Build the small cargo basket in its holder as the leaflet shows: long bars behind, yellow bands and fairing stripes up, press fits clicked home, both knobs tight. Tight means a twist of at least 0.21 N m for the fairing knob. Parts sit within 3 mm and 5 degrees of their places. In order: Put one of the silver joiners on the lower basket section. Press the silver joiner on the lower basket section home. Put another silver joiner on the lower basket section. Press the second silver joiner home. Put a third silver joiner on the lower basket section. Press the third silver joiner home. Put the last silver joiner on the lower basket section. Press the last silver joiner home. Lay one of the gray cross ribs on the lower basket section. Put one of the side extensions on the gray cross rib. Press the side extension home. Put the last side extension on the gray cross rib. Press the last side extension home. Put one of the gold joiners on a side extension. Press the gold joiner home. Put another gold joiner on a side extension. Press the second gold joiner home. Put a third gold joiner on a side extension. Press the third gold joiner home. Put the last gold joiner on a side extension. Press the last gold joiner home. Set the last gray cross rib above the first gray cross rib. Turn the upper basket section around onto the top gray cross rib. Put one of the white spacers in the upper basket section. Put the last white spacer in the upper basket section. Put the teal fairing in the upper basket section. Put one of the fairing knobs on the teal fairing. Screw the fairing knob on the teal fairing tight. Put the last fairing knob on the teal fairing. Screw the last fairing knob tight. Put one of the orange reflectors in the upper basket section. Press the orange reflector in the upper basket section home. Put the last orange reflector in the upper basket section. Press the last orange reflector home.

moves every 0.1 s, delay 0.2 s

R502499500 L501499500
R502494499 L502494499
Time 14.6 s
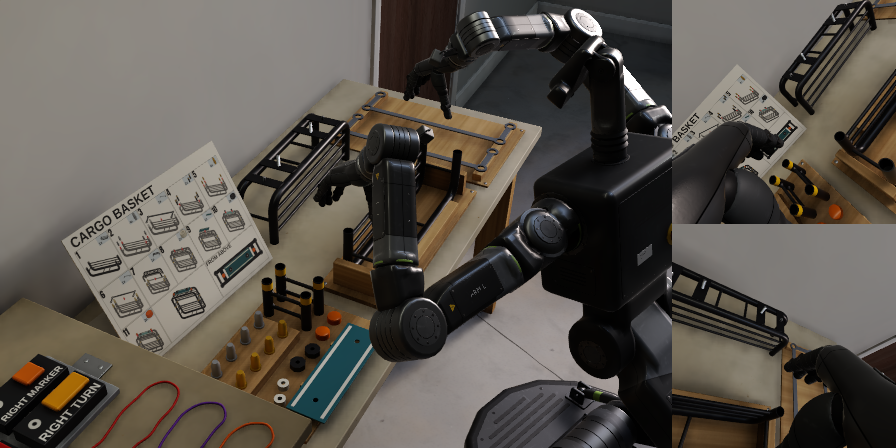C537 R556721650500600500433500575096t515488623i521606624m504606625r487607622l472604602e637692674 L513729561500600500567500426096t515512623i521394624m504394625r487393622l472396602e533729482

R503485498501500501500e502488495 L503486498501500501500e500491499
R503477498e504480493 L503477498e501483499
R503474499e505477492 L503475499e502477498
R501483501e502483494 L502482501e502478498
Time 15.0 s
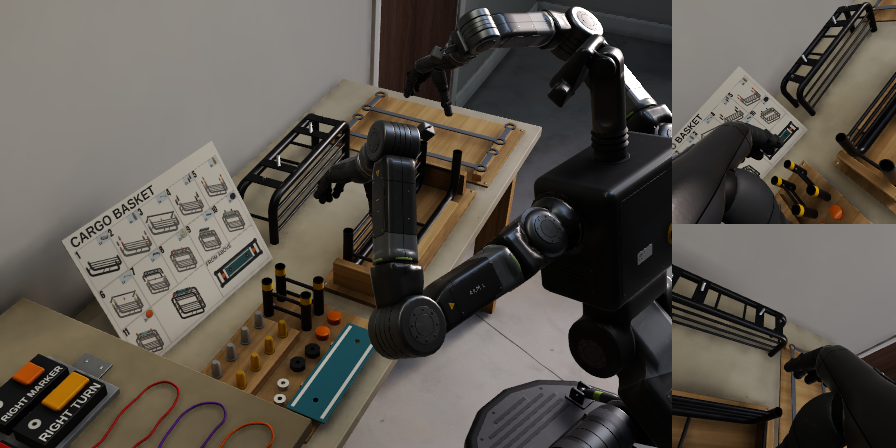C537 R556716650499600501433499575096t515488623i521606624m504606625r487607622l472604602e638688673 L513724561499600501567501426096t515512623i521394624m504394625r487393622l472396602e533726482

R499494502499500499500e501488496 L499492503499500499500e504481495
R499501503 Le504490496
Le502497498
L501500500e500502500
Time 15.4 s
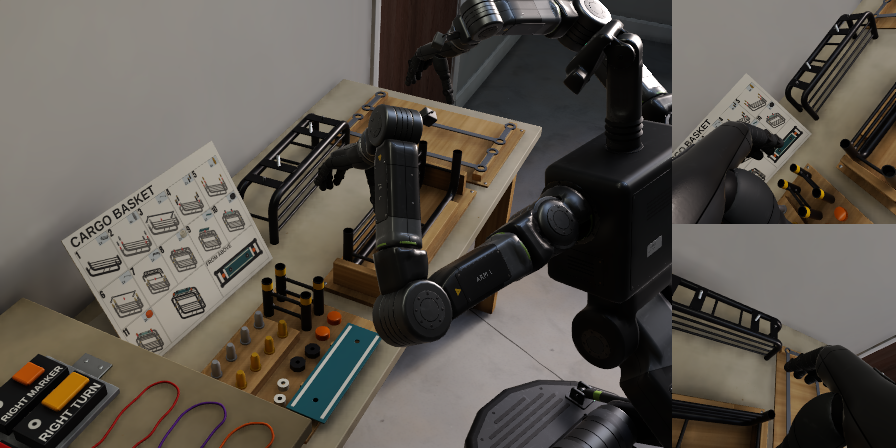C537 R556712650500600500433500574096t515488623i521606624m504606625r487607622l472604602e639683671 L513720561500600500567500425096t515512623i521394624m504394625r487393622l472396602e534718480

Le500501500
R502497499 Le500500499
hold
hold
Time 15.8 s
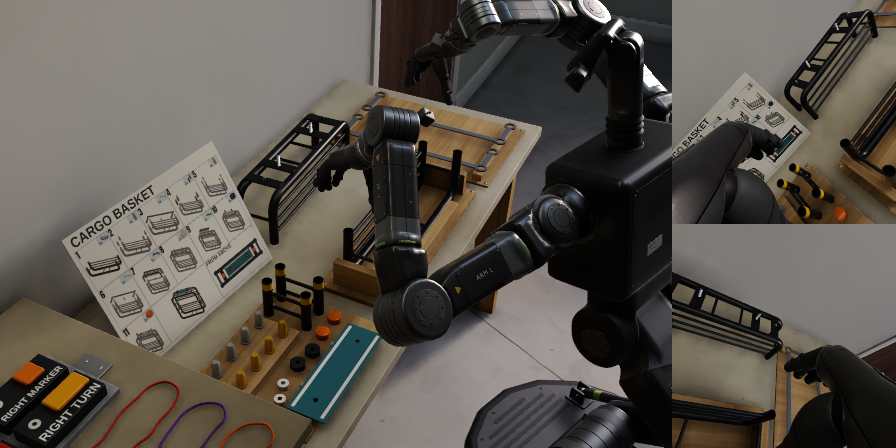C537 R556713651500600500433500575096t515488623i521606624m504606625r487607622l472604602e639683671 L513720561500600500567500425096t515512623i521394624m504394625r487393622l472396602e534718480

B502499502
B511497512
B525493528
B538490544
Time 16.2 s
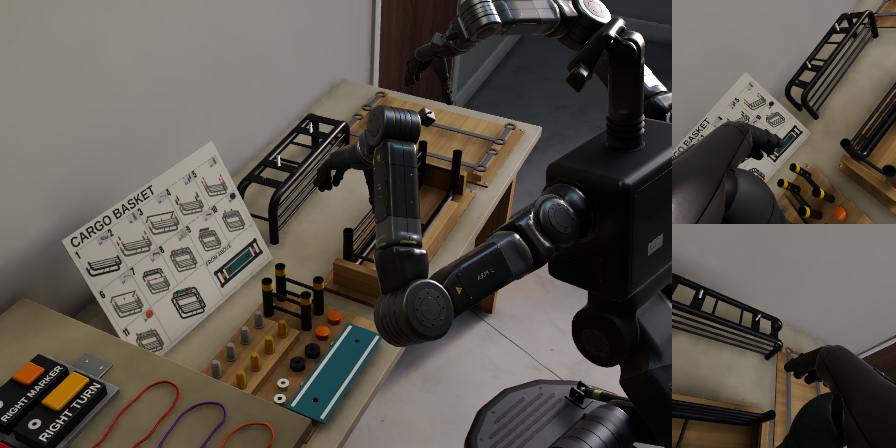C537 R555713650500600500433500574096t515488623i521606624m504606625r487607622l472604602e639683671 L513720561500600501567500426096t515512623i521394624m504394625r487393622l472396602e534718480

B547488554
B550488556
B545489551
B535491540
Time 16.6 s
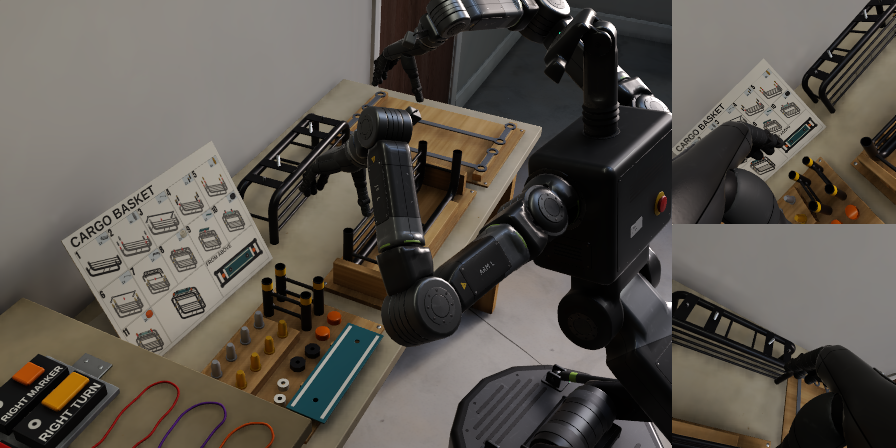C537 R535713653500600500424500565096t515488623i521606624m504606625r487607622l472604602e619683683 L506720558500600500576500435096t515512623i521394624m504394625r487393622l472396602e537718481

B521494525
hold
hold
hold
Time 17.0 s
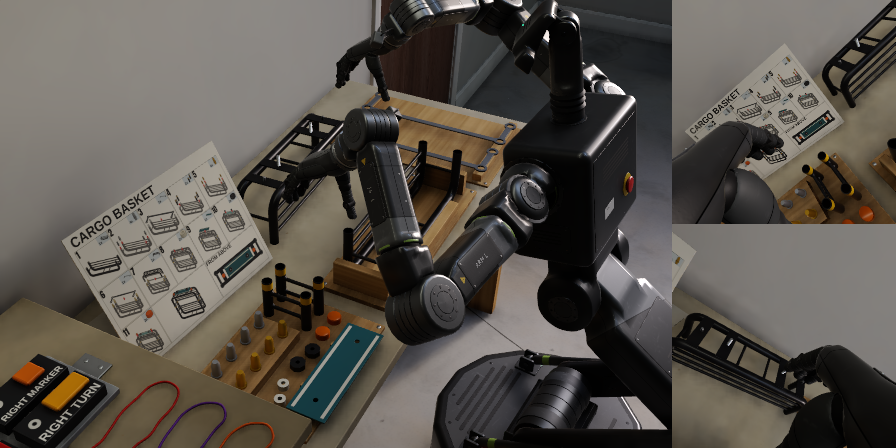C537 R519713652501600500417501556096t515488623i521606624m504606625r487607622l472604602e597683692 L499720555501600500583500444096t515512623i521394624m504394625r487393622l472396602e540719481

hold
hold
hold
hold
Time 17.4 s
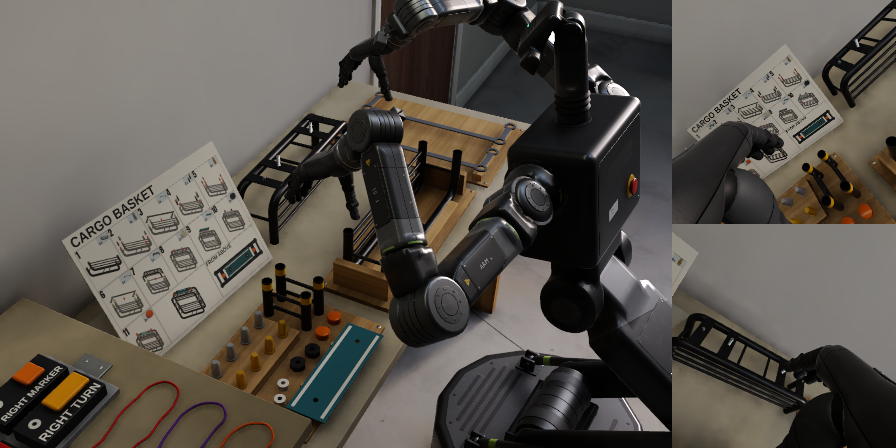C537 R520713652500600500418500557096t515488623i521606624m504606625r487607622l472604602e597683692 L500720555500600500582500443096t515512623i521394624m504394625r487393622l472396602e540718482

hold
hold
hold
hold
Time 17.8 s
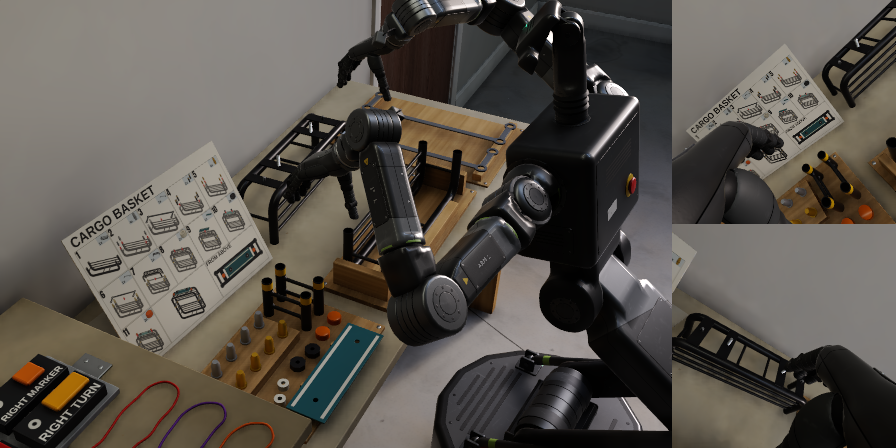C537 R520713652500600500418500557096t515488623i521606624m504606625r487607622l472604602e597683692 L500720555500600500582500443096t515512623i521394624m504394625r487393622l472396602e540718482

hold
Li498500500m500512501r500507501l500501500
Li496500500m500543488r500533498l502518507
Li495500500m501558464r502561474l505549500
Lm502543455r502554453l507562474
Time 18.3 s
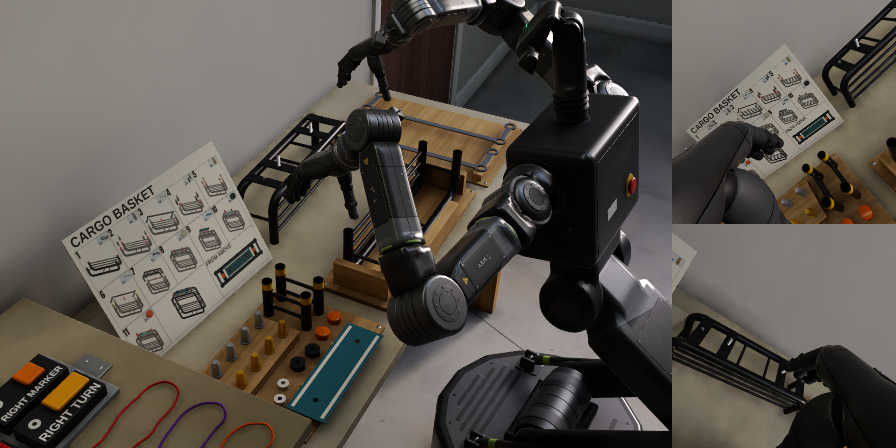C537 R520713652500600500418500557096t515488623i521606624m504606625r487607622l472604602e597683692 L500720555500600500582500443096t515512623i520394624m504402626r487398622l472397603e540718482

Li498500500m502519466r504530452l505543455
Lr502507473l503514462
Lm500502493r500501492l501500480
Lm500501495r500500495
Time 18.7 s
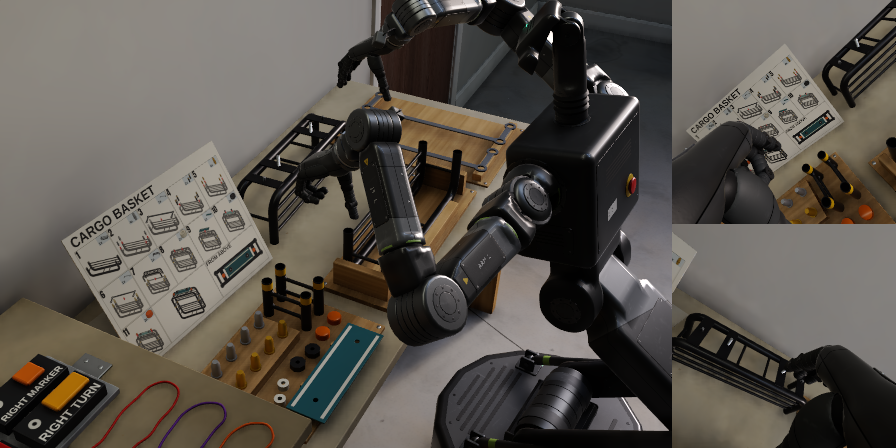C537 R520713652500600500418500557096t515488623i521606624m504606625r487607622l472604602e597683692 L500720555500600500582500443072t515512623i516395624m506455580r490460574l478462572e540718482

Ll501500496
Ri501500500r500494501l500499500 Lm500500499r500500498
Ri502500500m501500500r500467498l502482507 Lr500500499
Rm502500500r502439474l505451500
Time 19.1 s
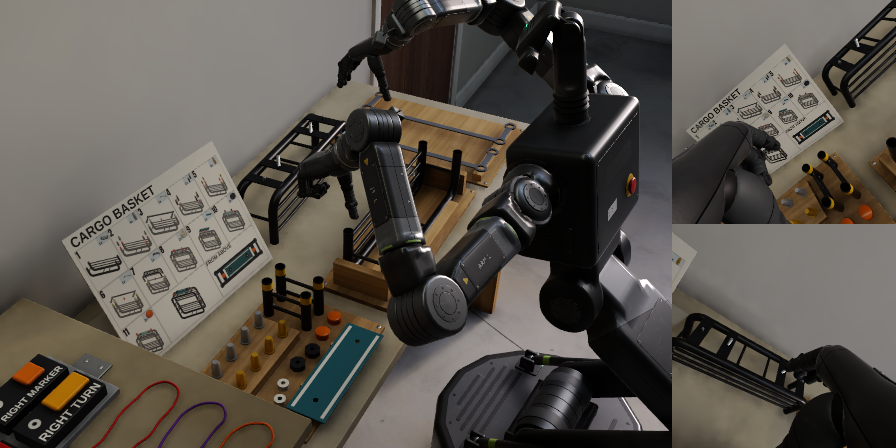C537 R520713652500600500418500557096t515488623i521606624m504606625r487607622l472604602e597683692 L500720555500600500582500443072t515512623i515394624m506457574r490460568l479461560e540718482

Ri502500500m502500500r502445453l507438474
Rr504470452l505457455
Rr502495472l503486462
Rr500499491l501500480
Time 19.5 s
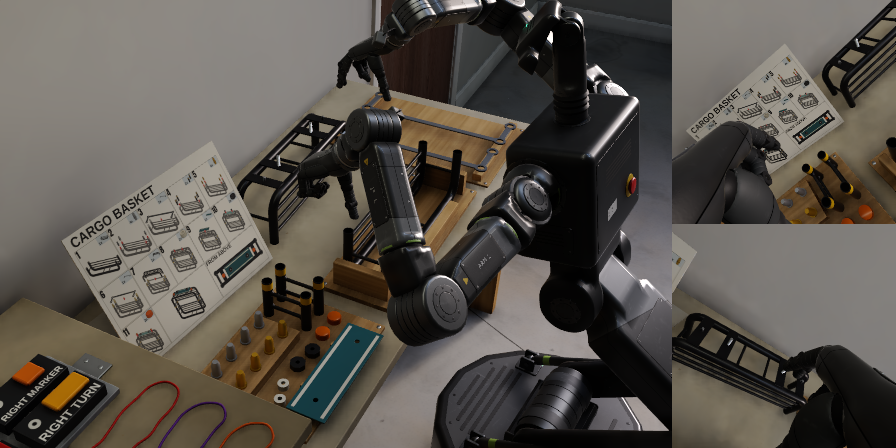C537 R520713652500600500418500557096t515488623i524605624m506606625r490542586l477544591e597683692 L500720555500600500582500443072t515512623i515394624m506457575r490460567l479461559e540718482

Rr500500495
Rl501500496
Rr500500498 L501499499
Rr500500499 L500499498
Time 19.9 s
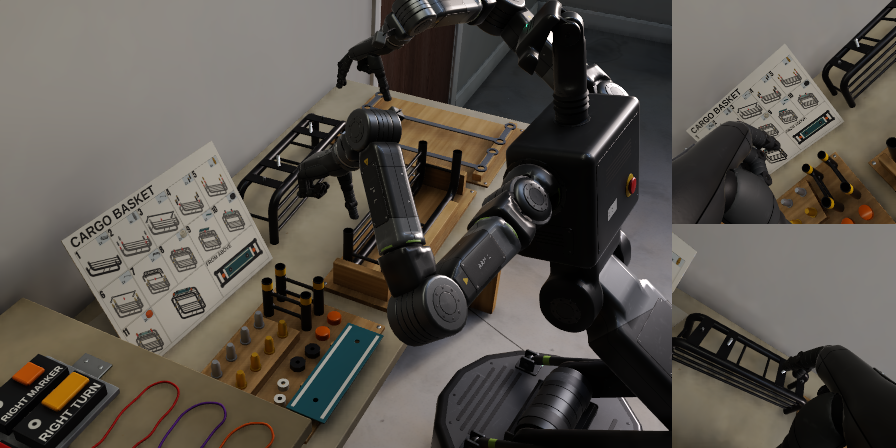C537 R520713652500600500418500557096t515488623i524605624m506606625r490540568l479539561e597683692 L500720555500600500582500443072t515512623i515394624m506457575r490460567l479461559e540718482

L498499497500501500500
L496499495500502499500
L495499493500502499500
L494500492499502499500
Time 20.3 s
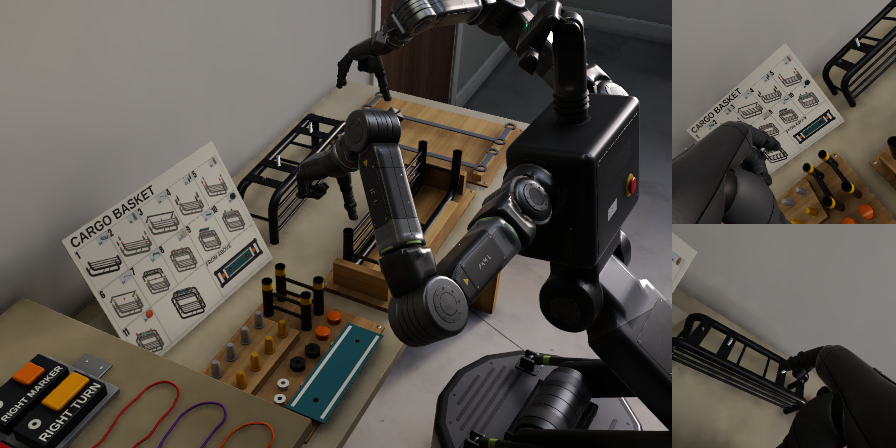C537 R520713652500600500418500557096t515488623i524605624m506606625r490540566l479539559e597683692 L500720554500600500582500443072t515512623i515394624m506457575r490460567l479461559e540719481

L493501491499503499500e501505500
Re498502500 L491502490500504499500e500508500
Re498502500 L490502489500504499500e500510500
Re499500500 L489503488500505499500e500509500
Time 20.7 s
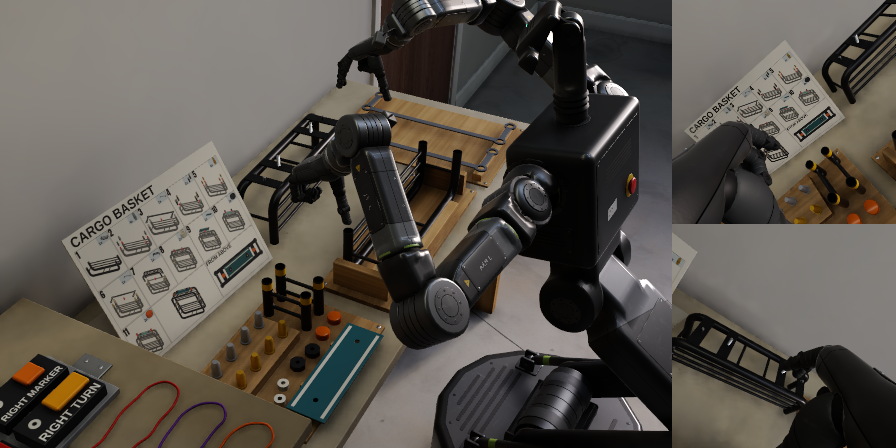C537 R520713652500600500418500557096t515488623i524605624m506606625r490540566l479539559e596684692 L496721551502600500580498440072t515512623i515394624m506457575r490460567l479461559e541721481

Re499500500 L489505488500506499500e500509501
L488506489501507498500e500510502
L487507489501507498500e498510503
L486509490501508499500e498511503
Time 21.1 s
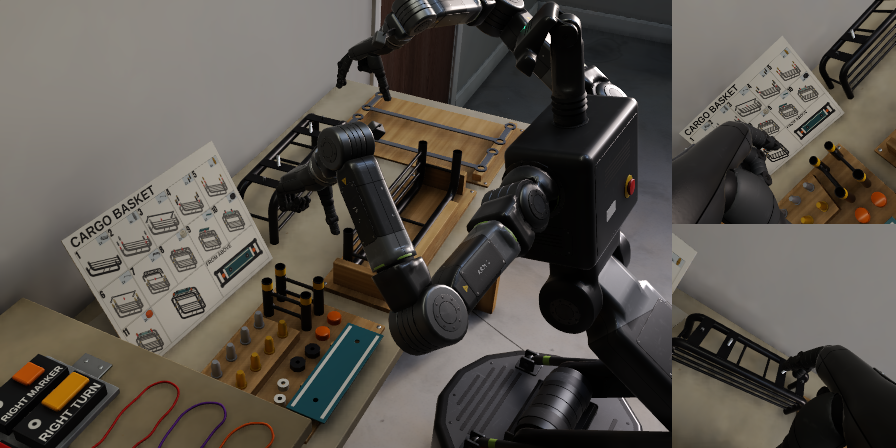C537 R520713652500600500418500557096t515488623i524605624m506606625r490540566l479539559e596684692 L492723546504600500576497435072t515512623i515394624m506457575r490460567l479461559e541723481

L486510492501509499500e495512505
L486510494501509499500e495512505
L486511495501510499500e492510507
L485511497501511500500e493511507
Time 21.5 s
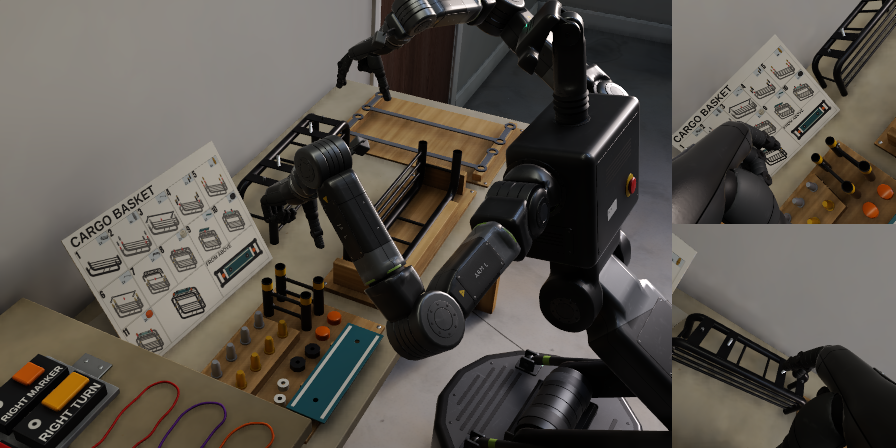C537 R520713652500600500418500557096t515488623i524605624m506606625r490540566l479539559e596683692 L485727542507600501567496426072t515512623i515394624m506457575r490460567l479461559e539728483

L485512499501511501500e491509508
L486510501501511501500e490507509
L487510503501511501500e489506510
L487508505501512501500e489506511
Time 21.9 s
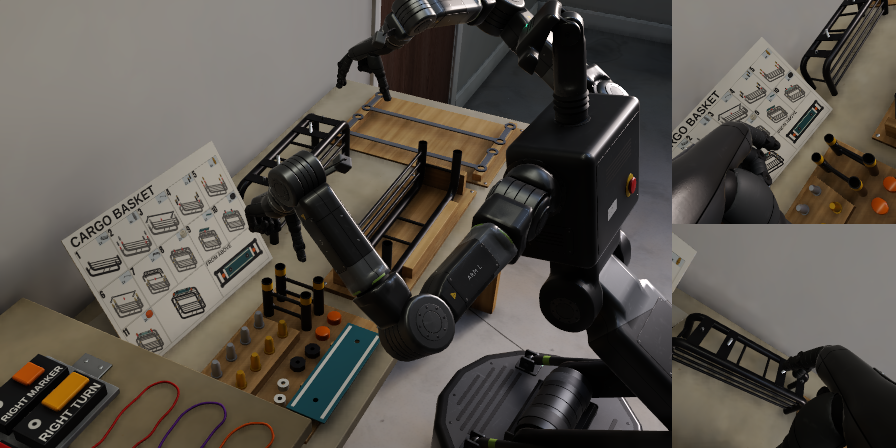C537 R520713652500600500418500557096t515488623i524605624m506606625r490540566l479539559e596684692 L479732541507600501555497417072t515512623i515394624m506457575r490460567l479461559e535731486

L488508506501511502500e489506511
L488507506501511502500e490504510
L489506507500510502500e491502509
L490504507500509503500e490499509
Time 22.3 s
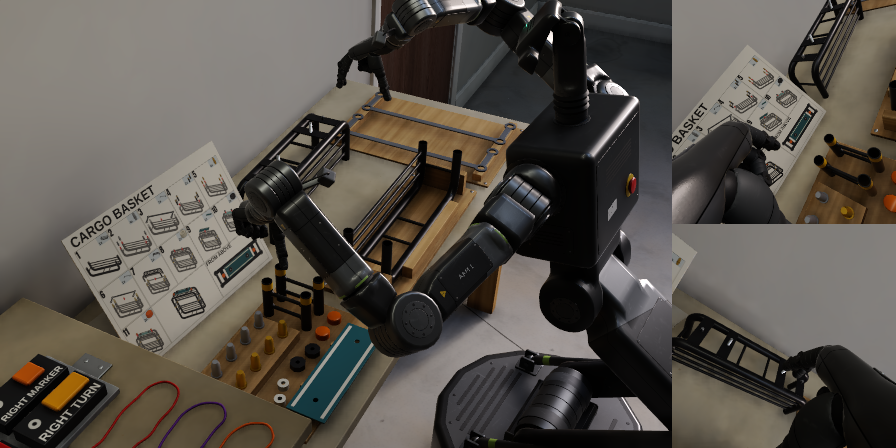C537 R520713652500600500418500557096t515488623i524605624m506606625r490540566l479539559e597683692 L473736543506600502542499409072t515512623i515394624m506457575r490460567l479461559e531733490

L491503507500509503500e491499509
L492502506500508503500e492499508
L494500505500507502500e493498507
L495500504499505502500e494498506
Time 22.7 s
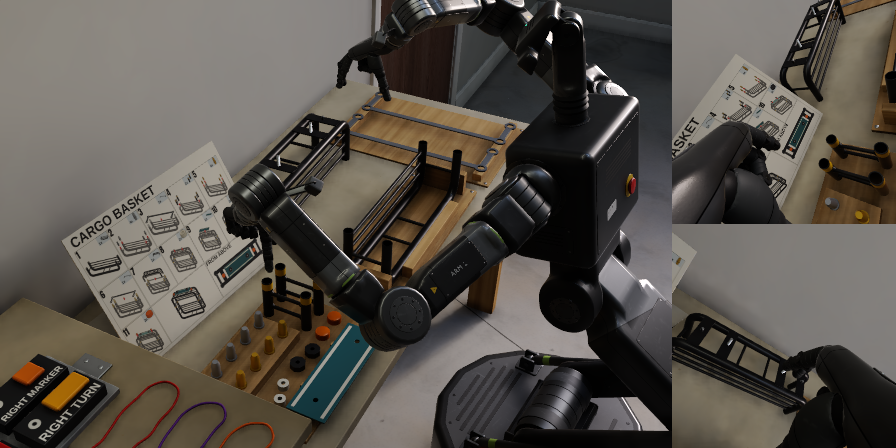C537 R520713652500600500418500557096t515488623i524605624m506606625r490540566l479539559e597683692 L469738546503600501529500404072t515512623i515394624m506457575r490460567l479461559e528733494

L496499504499504502500e495498505
L497499503500503502500e497499503
L499499502500502501500e498499502
L500499501
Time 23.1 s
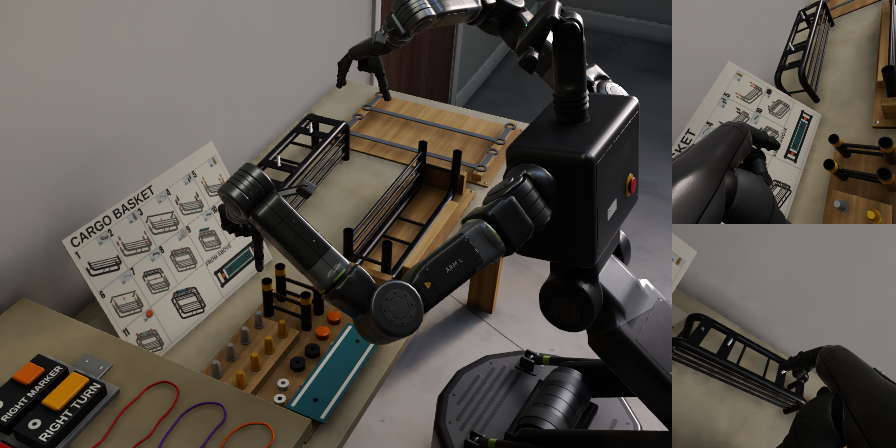C537 R520713652500600500418500557096t515488623i524605624m506606625r490540566l479539559e597683692 L466739547501600500522500402072t515512623i515394624m506457575r490460567l479461559e526732496

L501499500500501500500
hold
hold
hold
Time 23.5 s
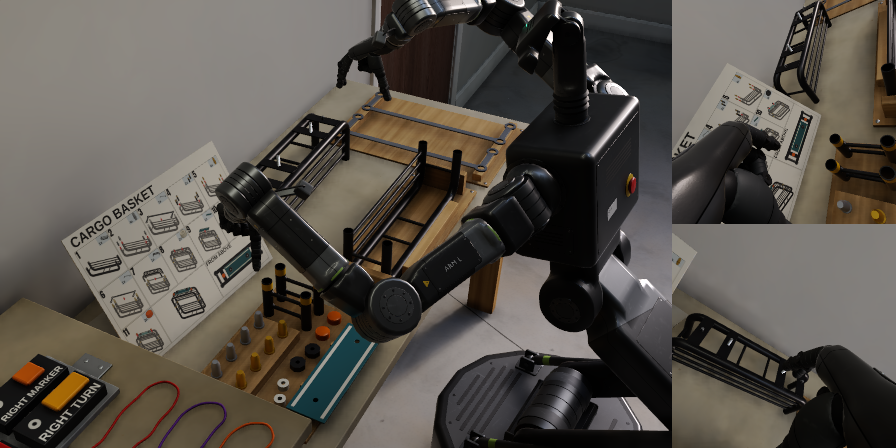C537 R520713652500600500418500557096t515488623i524605624m506606625r490540566l479539559e597683692 L466739547500600500520500402072t515512623i515394624m506457575r490460567l479461559e525732496

hold
L502498501
L503497501
hold
L502497500
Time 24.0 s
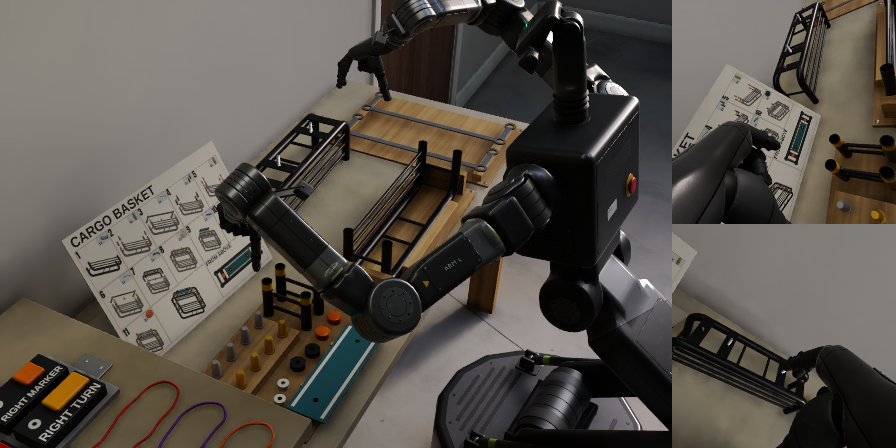C537 R520713652500600500418500557096t515488623i524605624m506606625r490540566l479539559e597683692 L466739548500600500520500402072t515512623i515394624m506457575r490460567l479461559e525732496

hold
hold
R504501505499502500500t500501500i500497501m500499500 L502501500t500499500i500501500
R507504511497504499500t500506501i500490501m500493500 L502503500t500494502i500506502
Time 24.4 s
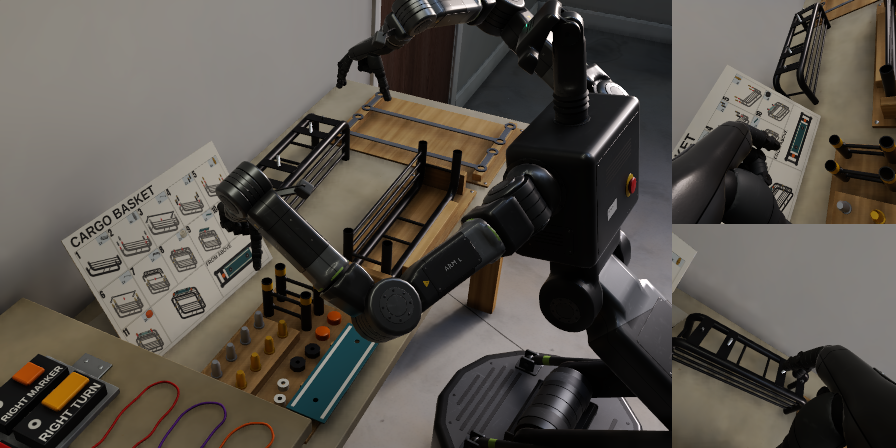C537 R520713652500600500418500557096t515488623i524605624m506606625r490540566l479539559e597683692 L466738548500600500520500402072t515512623i515394624m506457575r490460567l479461559e525732496

R511508519494508499500t500512501i500486501m500488500 L502505501t500488501i500511501
R513511524493510498500t500514501i500488500m500488500 L501506501t500485501i500515501
R515513529492512498500t500512500i500490500m500488500 L501508501i500512500
R516514531491513498500t500512500i500489500m500488500 L501510500t500490500i500511500
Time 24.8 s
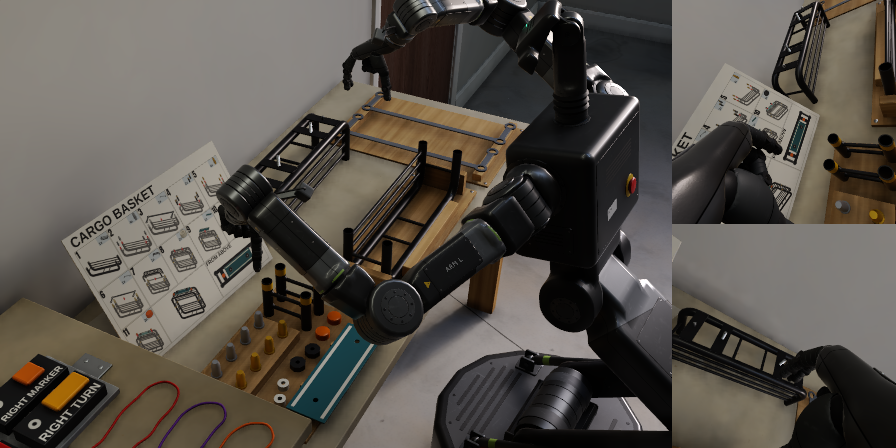C537 R524716658501600493423505564079t515499624i524591626m506595625r490540566l479539559e600686697 L466741548500600500520500402054t515500625i516407626m506457575r490460567l479461559e526732495

R517514532491514498500t500513500i500489500m500488500 L502512500t500488500i500512500
R517514531491513498500t500513500i500489500m500488500 L502513500t500488500i500511500
R518515532491513497500t500511500i500488500m500488500 L502516500t500490500i500511500
R518515532490513497500t500509500i500487500m500488500 L501517500t500492500i500505500
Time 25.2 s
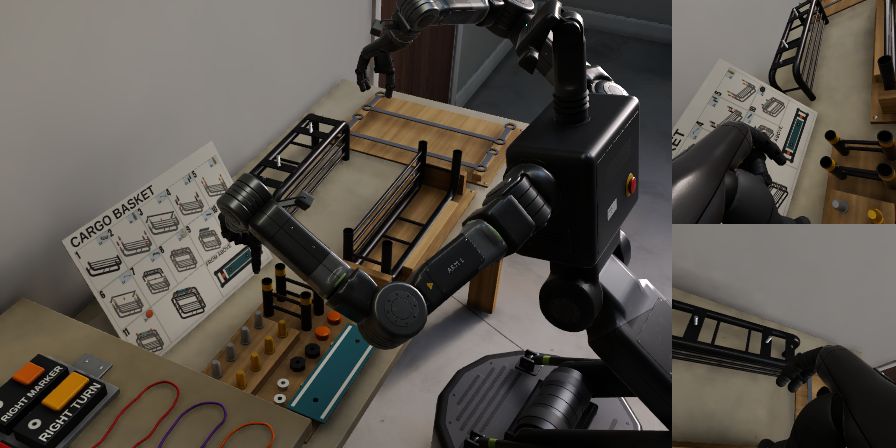C537 R530722670502598481436516575050t515514624i524578626m506580625r490540566l479539559e607691706 L466746548500600500520500402033t515487625i516421626m506457575r490460567l479461559e528733493

R517515532490514497500t500509500i500487500m500488500 L501518500t500498500i500504500
R517515532491514498500t500510500i500494500m500489500 L501518500t500497500
R518515532491514498500t500509500i500495500m500495500 L501517500t500498499i500504499r500499499
R518515532491513498500t500504500m500496500 L501516500500499501500t500492498i500510498m500500498r500500498l500500499
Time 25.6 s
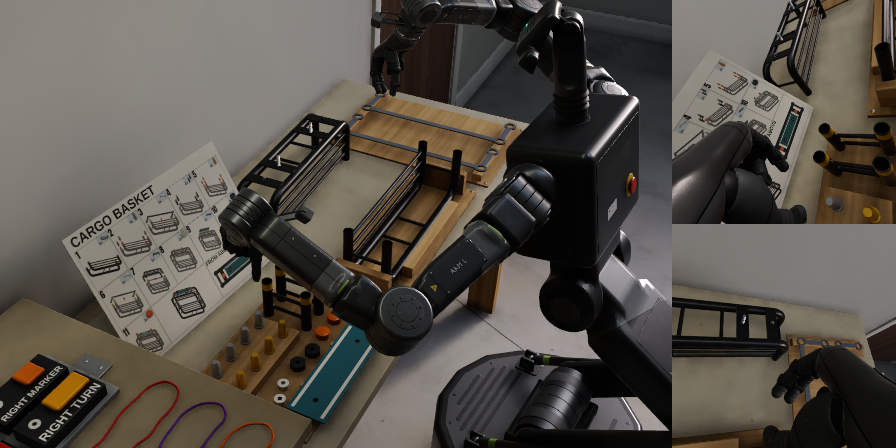C537 R536728682500595468452529583023t515526625i524563626m506565626r490540566l479539559e616698713 L466753548501600500520500402024t515481625i516427626m506457574r490460567l479461559e531734491

R517515532491513497500t500499500m500499500 L502516500t500499500i499500500m500500499r500500499l500501500e505500495
R518516532491513497500t500504499i499497499m500496499r500500499 L502515500m500500501e504500496
R518515532491514498500t500502500i500500499m500499500 L501515500m500500501r500500501l500500501
R518515532490514498500i500501500 L501514500
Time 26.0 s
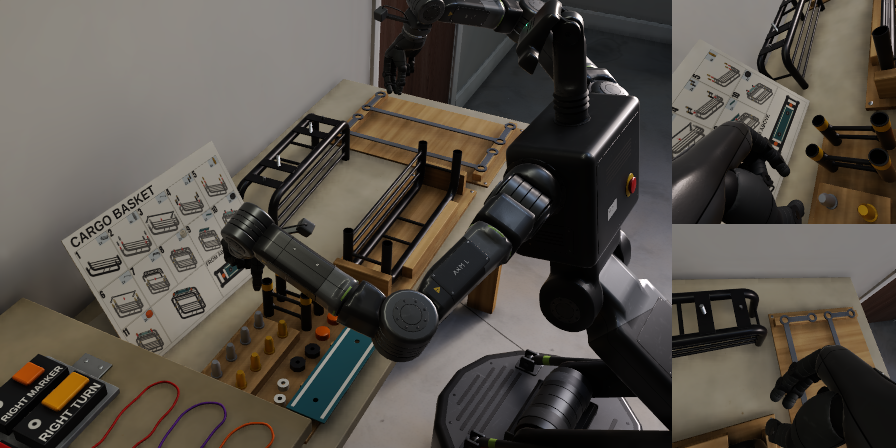C537 R543734694496590456469541586016t515530624i524560626m506562625r490540566l479539559e625704718 L466760548500600500521500402019t515477624i515430625m506457574r490460566l479461559e533734489

R517515532490514498500 L502515500
R517516531491513497500e520509506 L502514500
R517517530491513497500 L502513500
R516518528491513498500 L501511500
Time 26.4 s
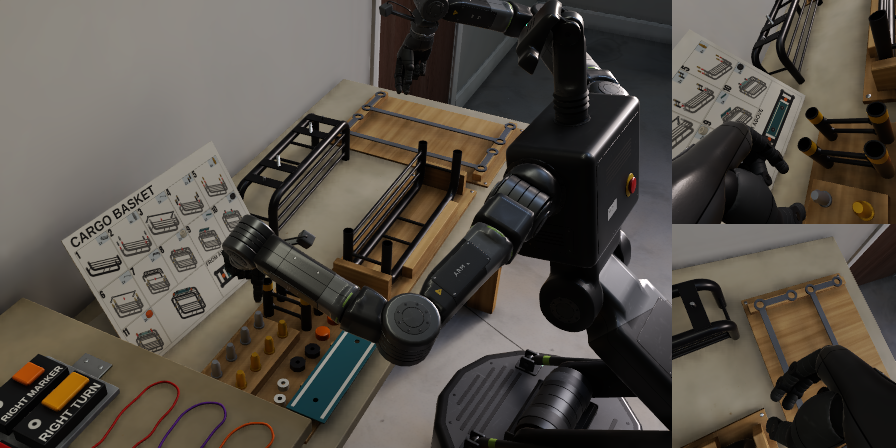C537 R549741706490583446486553584014t515532625i524562626m506561625r490540566l479539559e634709721 L466767548500600500521500402021t515478625i515429625m506457574r490460566l479461560e534736488

R515521525491514498500 L501509500
R513523522491514498500 L501508500
R512526518491514497500 L501506500
R510527515491513498500 L501504500
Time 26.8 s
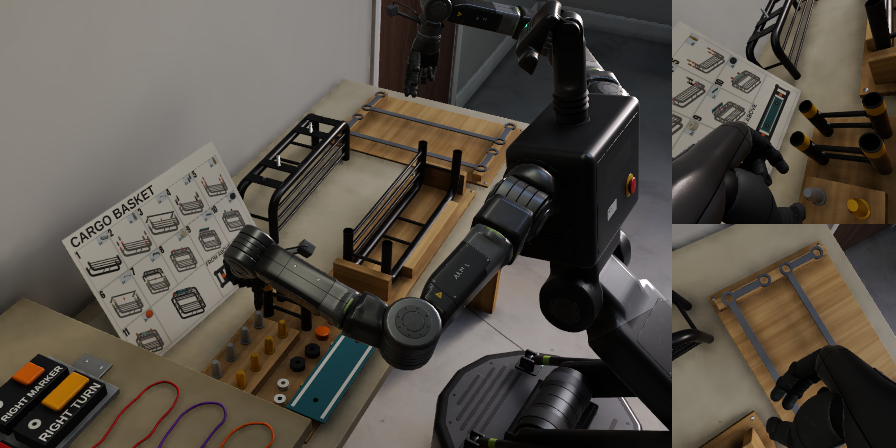C537 R554749716481576438503563577014t515532625i524562626m506561625r490540566l479539559e640713722 L466771548500600500521500402021t515478625i515429625m506457574r490460566l479461560e535738488

R508529511491513498500 L501502500
R506531509491513498500
R505532506491513498500
R504530503492512498500
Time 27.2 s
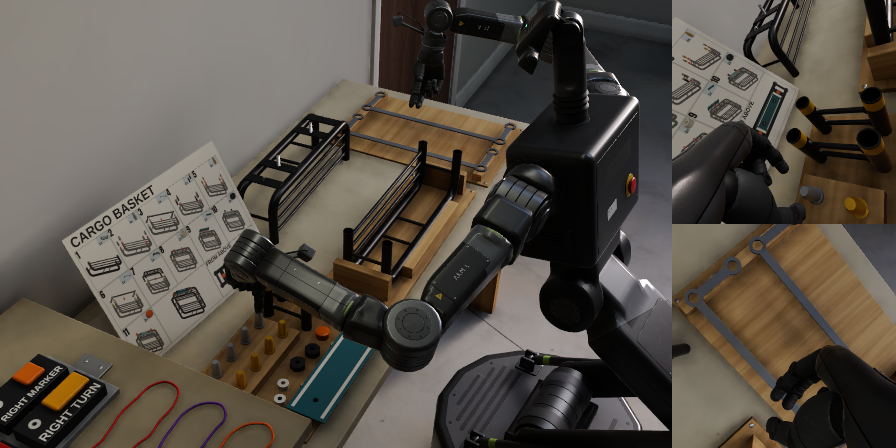C537 R557759720473570434517571568014t515532625i524562626m506561625r490540566l479539559e643717723 L466772548500600500521500402021t515478625i515429625m506457574r490460566l479461560e535739488

R503524501494509498500
R502516500496506499500
R501508500498503500500
R501503500499502500500
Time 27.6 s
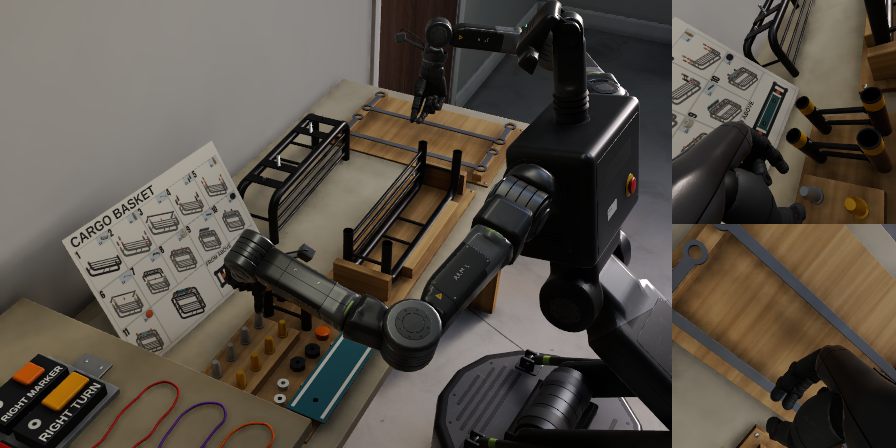C537 R557770721464563431529577556014t515532625i524562626m506561625r490540566l479539559e645723723 L466773548500600500521500402021t515478625i515429625m506457574r490460566l479461560e535739488

hold
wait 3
R501498500
R502497500
hold
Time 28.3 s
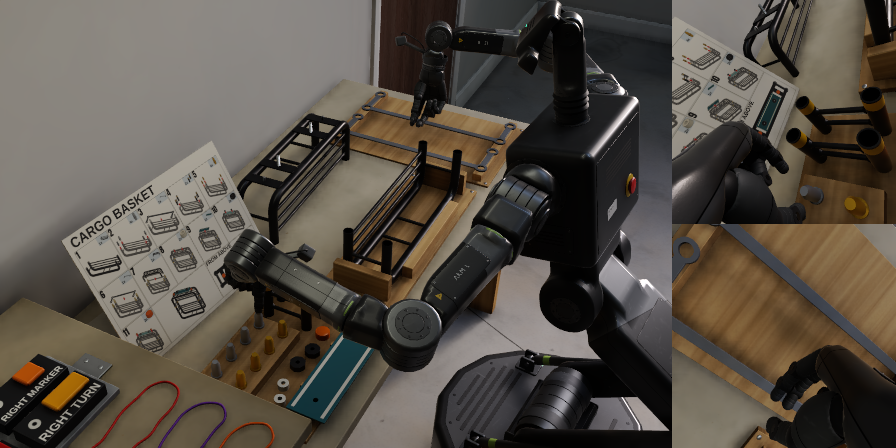C537 R557771721463563431530578555014t515532625i524562626m506561625r490540566l479539559e645724723 L466773548500600500521500402021t515478625i515429625m506457574r490460566l479461560e535739488

hold
hold
L501506500t500496500i500503500
L501514501500501500500t500494500i500505500
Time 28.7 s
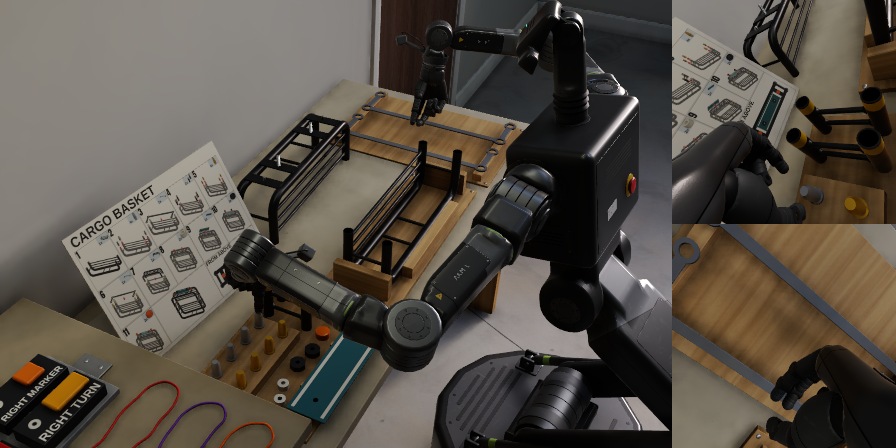C537 R558771721463563431530578555014t515532625i524562626m506561625r490540566l479539559e645724723 L466772548500600500521500402021t515478625i515429625m506457574r490460566l479461560e535739488

L502523501t500494500i500505500
L501526500t500495500i500505500
L501525500t500495500i500505500
L501520500t500496500i500506500
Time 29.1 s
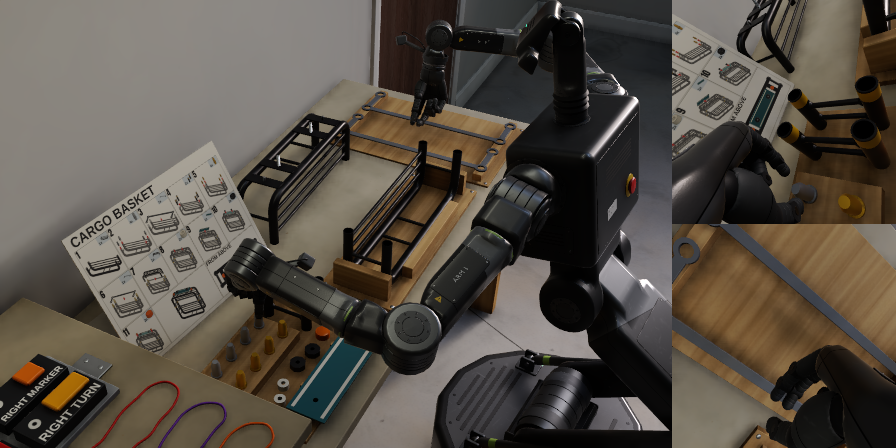C537 R558771721463563431530578555014t515532625i524562626m506561625r490540566l479539559e645724723 L466781548500600500520500402012t515472625i515434626m506457574r490460566l479461560e536743489

L502511500t500496500i501506500
Lt500495500i501506500
Lt500499500i500502500
Lt500495498i501506498r500500499l500500499
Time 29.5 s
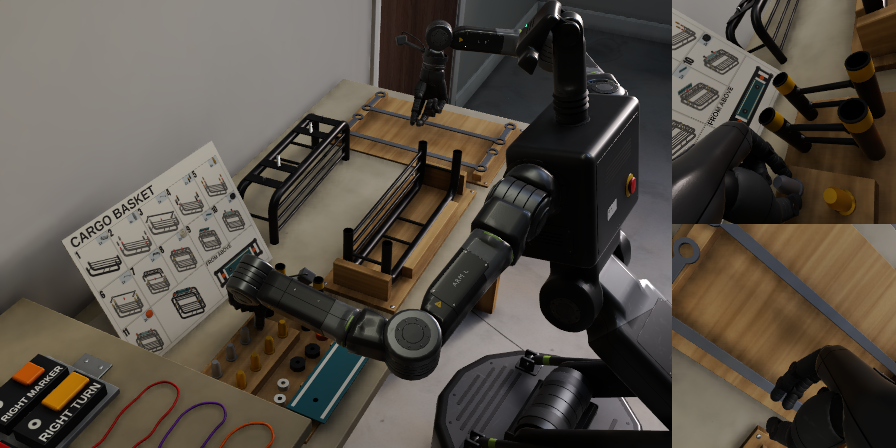C537 R558771721463563431530578555014t515532625i524562626m506561625r490540566l479539559e645724723 L466786548500600500520500402005t515468625i516439626m506457574r490460566l479461560e536745490

Lt501490497i502511496m500500497r500500497l500500497
L501497500t501486495i502513495l501500497
L501488500m500500497r500500497
L501477500t501486496i501512496m500500497r500500497l501499497
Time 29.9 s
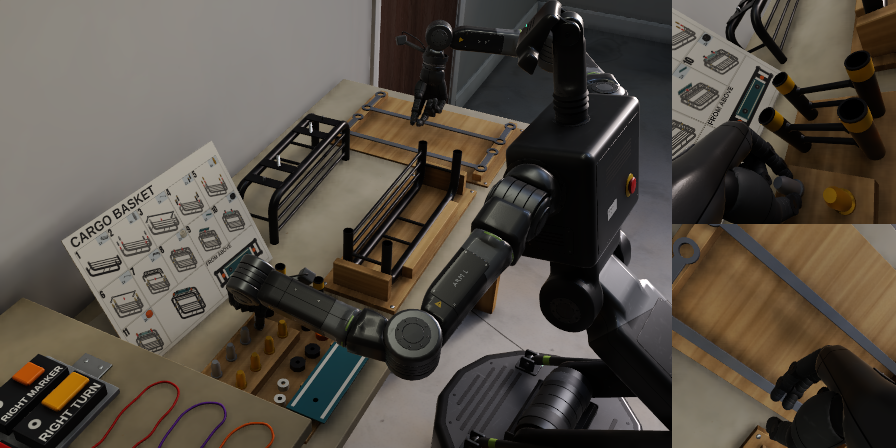C537 R558771721463563431530578555014t515532625i524562626m506561625r490540566l479539559e645724723 L466786548500600500520500402004t515468624i516441625m506457572r490460564l479461557e536745490

L501464500i502513496m500500497r500500497
R501499500 L502456501m500500497r500500497l500500498
L504452504t502487496m500500497r500500497l500500498
L507452508500501500500
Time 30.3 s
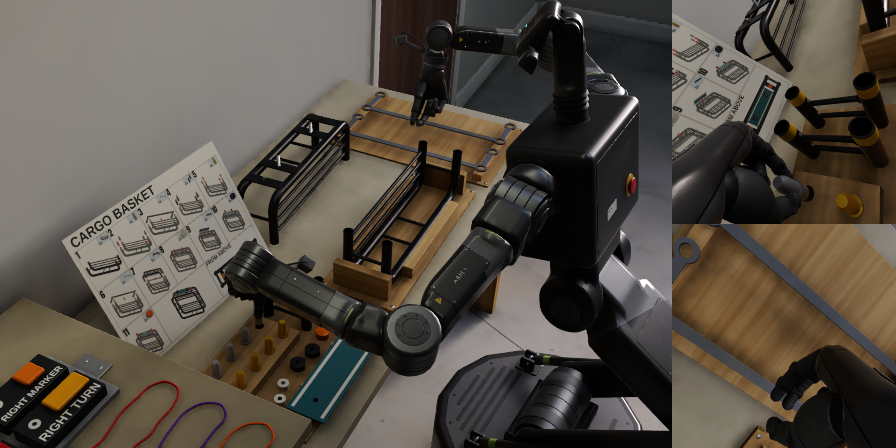C537 R558771721463563431530578555014t515532625i524562626m506561625r490540566l479539559e645724723 L466777548500600500520500402003t515467624i516440626m506456569r490460561l479460555e535742489

L513455517m500500497r500499498l500499498
L519461526
L527470536500501500500m500500497r500499498
L531479543m500499498r499499499l500499499
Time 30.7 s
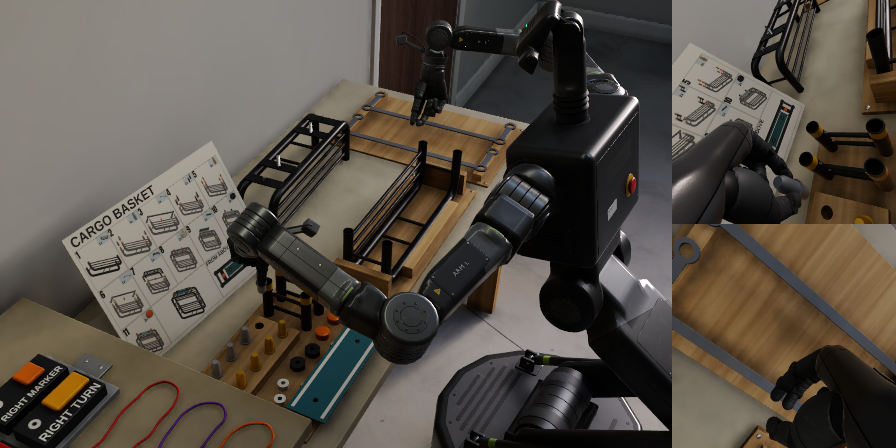C537 R557771721463563431530578555014t515532625i524562626m506561625r490540566l479539559e645724723 L469759553500600500519500402004t515467624i516440626m506456566r491460558l479460552e533736489

L534487547500502499500
L535490548
L535492548500502500500r500499499
L535492549501502500500
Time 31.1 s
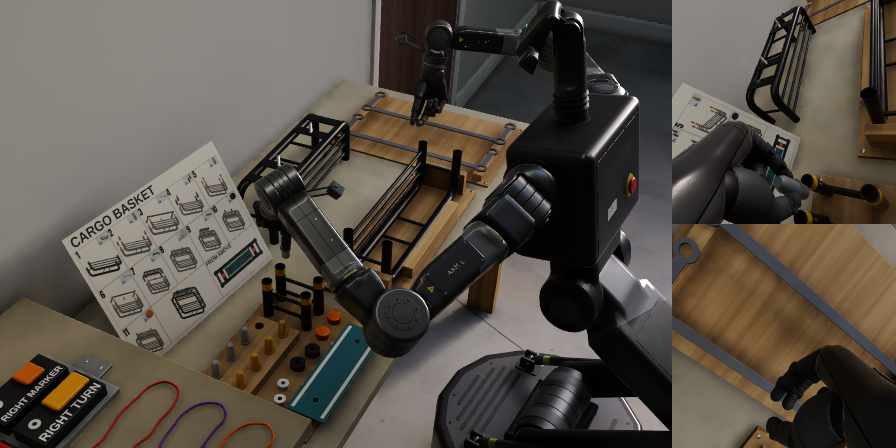C537 R558771721463563431530578555014t515532625i524562626m506561625r490540566l479539559e645724723 L483751572500600499517499402004t515467624i516440626m506455563r490459557l478458551e528737495

L535493549501502500500
L535494549501502500500
L535495548500502500500
L535495548500502500500
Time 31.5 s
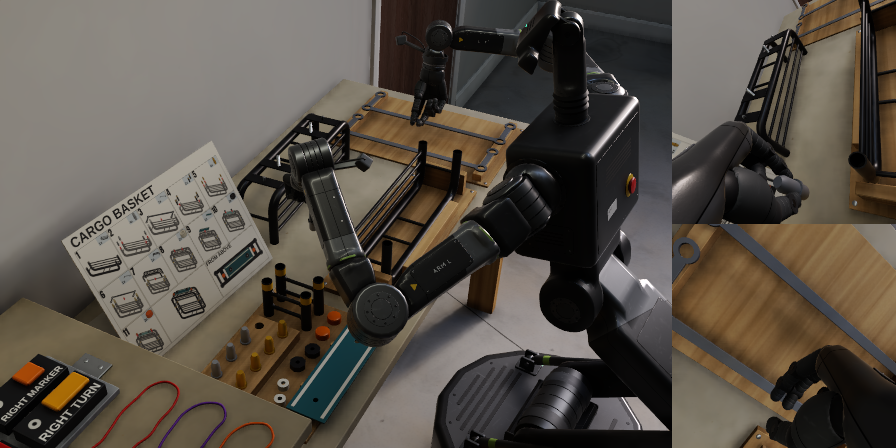C537 R558771721463563431530578555014t515532625i524562626m506561625r490540566l479539559e645724723 L496749591500600499515500401004t515467624i516440626m506455563r490458556l478458551e520743507

L535496548500502500500
L535496549501502500500
L534497548501502500500
L535497548
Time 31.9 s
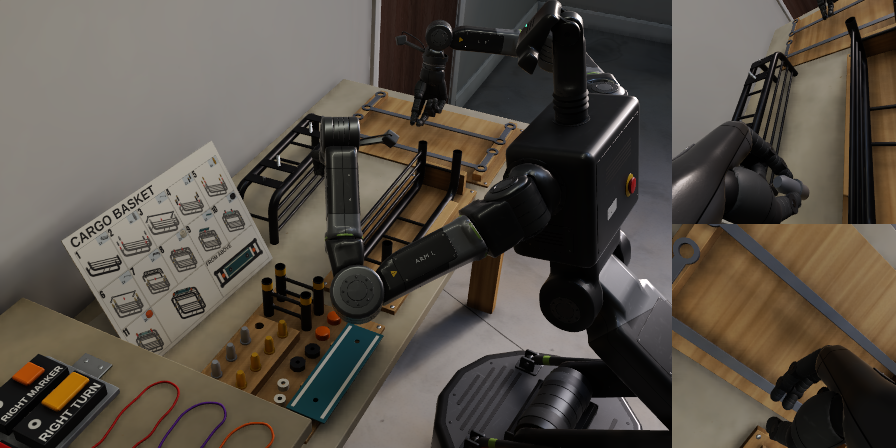C537 R558771722463563431530578555014t515532625i524562626m506561625r490540566l479539559e645724723 L510748610500600499512499401004t515467624i516440626m506455563r490458556l478458551e513746525

L535497548500502500500
L535497548500502500500
L534497548501502500500
L534497548501502500500
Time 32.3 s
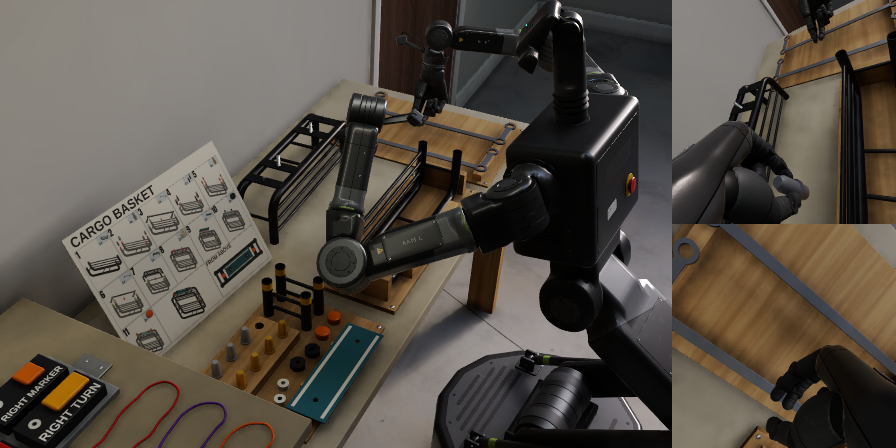C537 R558771722463563431530578555014t515532625i524562626m506561625r490540566l479539559e646723723 L524747630500600499510499400004t515467624i516440626m506455563r490458556l478458551e509746547

L534497547
L534498547501502500500t503487496m500500499r500499499
L535498547
L534497547501502500500
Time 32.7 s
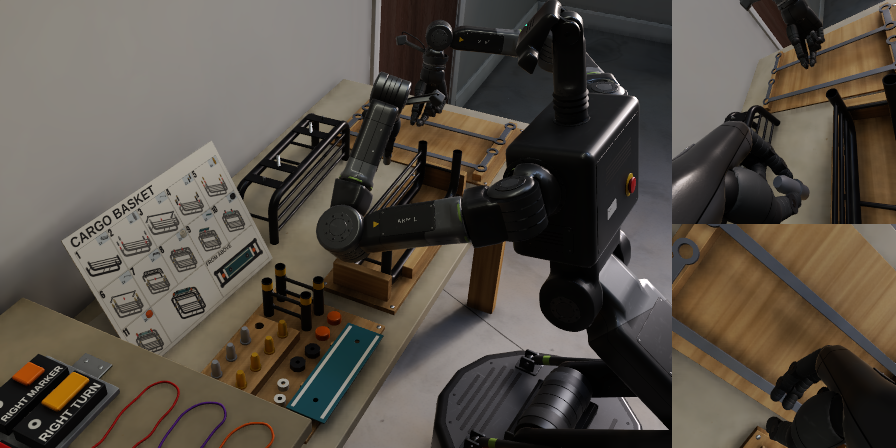C537 R558771722463563431530578555014t515532625i524562626m506561625r490540566l479539559e646723723 L537746649500600499507499400004t515467624i516440626m506455563r490458556l478458551e511744569

L534497547e512480544
L533498546501502501500e513478540
L530500542e516484536
L526505535501502500500
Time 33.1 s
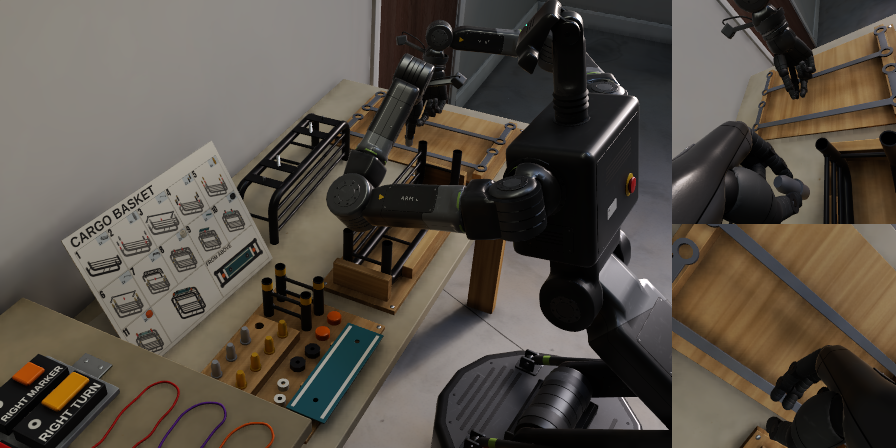C537 R558771722463563431530578555014t515532625i524562626m506561625r490540566l479539559e646723723 L551746668500600499505499400004t516467624i516441626m506455562r490457556l478458551e516738587

L517512522
L508517510
L502513502
L500504499
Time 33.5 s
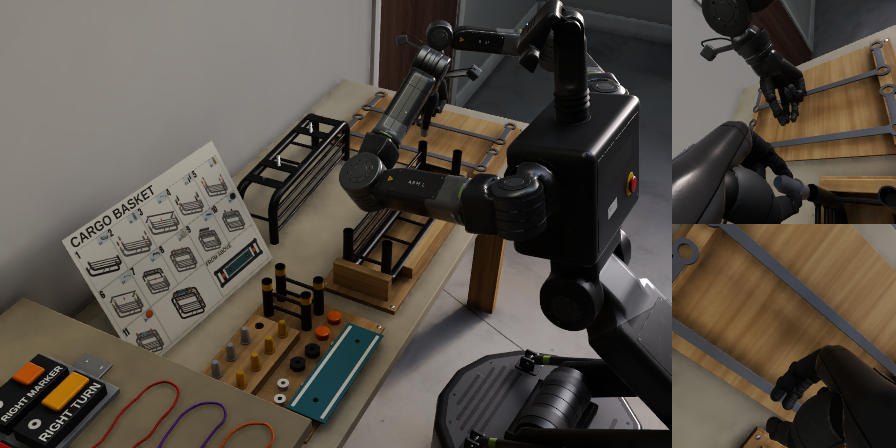C537 R558771722463563431530578555014t515532625i524562626m506561625r490540566l479539559e646723723 L558749679499600499503499400004t516467624i516441626m506455562r490457556l478458551e521737595

hold
hold
hold
hold
hold
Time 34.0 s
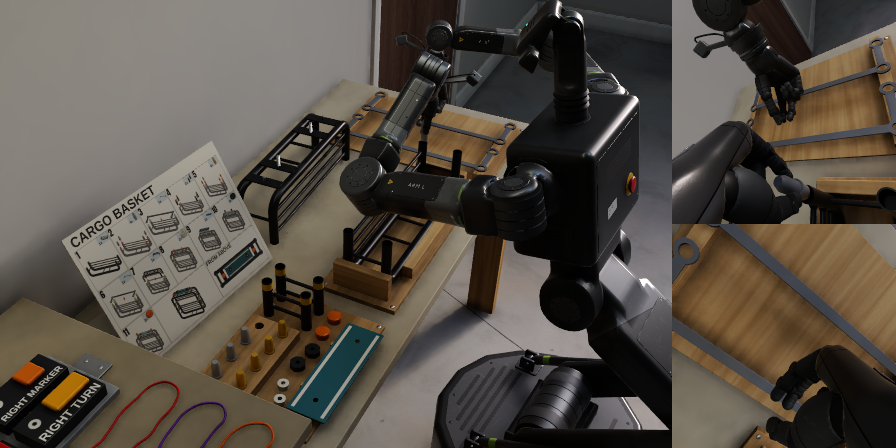C537 R558771722463563431530578555014t515532625i524562626m506561625r490540566l479539559e646723723 L559752679500600500503500400004t516467624i516441626m506455562r490457556l478458551e522739595

L499499497
hold
hold
hold
L500504499501500500500
